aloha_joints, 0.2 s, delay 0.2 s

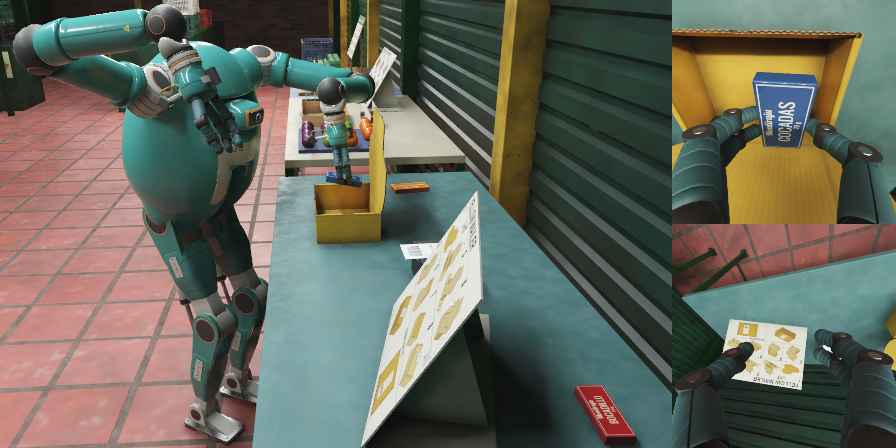R joints 51 115 -26 102 108 -70 -96, 464 -484 1135, 47 0 -88, -33 93 -17, 67, tips 0 -43 146, 12 41 147, -12 41 147. L joints 81 43 -61 114 72 -100 23, 426 76 910, 14 5 -99, -48 87 -3, 47, tips 0 31 145, 12 -33 146, -12 -33 146. Torso joints 463. Base. Camera 1156 -1346 1410, -44 82 -37, 88 47 -1
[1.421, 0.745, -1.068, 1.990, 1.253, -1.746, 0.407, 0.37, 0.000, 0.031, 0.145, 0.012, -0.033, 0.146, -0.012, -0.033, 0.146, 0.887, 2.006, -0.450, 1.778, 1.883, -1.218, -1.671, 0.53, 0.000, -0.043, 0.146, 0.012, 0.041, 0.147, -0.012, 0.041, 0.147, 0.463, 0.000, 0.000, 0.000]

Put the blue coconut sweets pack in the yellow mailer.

[1.468, 0.690, -1.112, 1.925, 1.254, -1.761, 0.439, 0.25, 0.000, 0.019, 0.142, 0.012, -0.023, 0.144, -0.012, -0.021, 0.144, 0.885, 2.007, -0.454, 1.775, 1.887, -1.213, -1.676, 0.53, 0.000, -0.043, 0.146, 0.012, 0.042, 0.147, -0.012, 0.042, 0.146, 0.463, 0.000, 0.000, 0.000]
